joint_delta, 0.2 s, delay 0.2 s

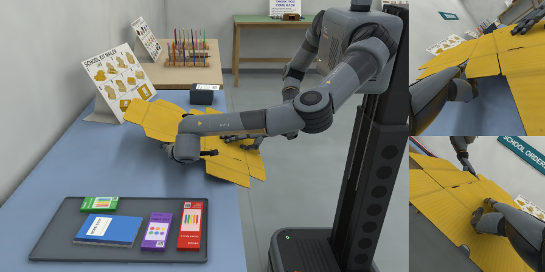R joints 14 37 -82 104 -51 -62 100, 404 7 801, 44 10 -89, 87 20 45, 54, tips 43 83 84, 34 146 92, 6 160 92, -23 150 89. L joints 45 48 -50 63 120 -51 -75, 642 200 848, 10 -26 -96, -34 90 -27, 50, tips 33 -82 93, 33 -143 97, 6 -153 101, -22 -144 97. Torso joints 714. Base. Camera 547 1212 1470, 1 -90 -44, -100 -1 0

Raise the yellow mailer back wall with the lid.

R557500557640896384258483t501500502i499494507m500493509r501492510 L502494501489501496495501t500500500i500496495m500500501r500500500 B500500500
